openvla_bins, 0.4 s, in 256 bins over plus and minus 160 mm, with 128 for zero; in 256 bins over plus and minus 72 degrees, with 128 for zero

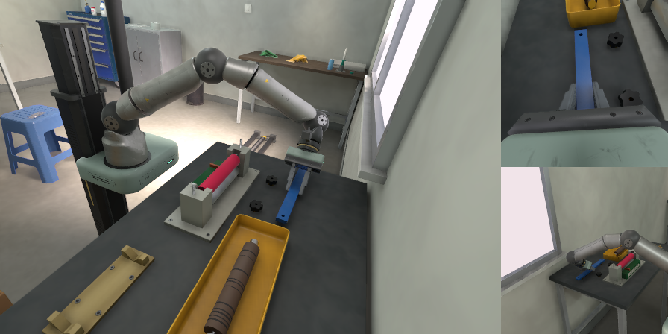R 133 67 760, -33 92 -19, -92 -28 27, 29. Camera 1270, 10 -84 -53

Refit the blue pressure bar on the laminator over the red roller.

130 115 119 128 128 128 45
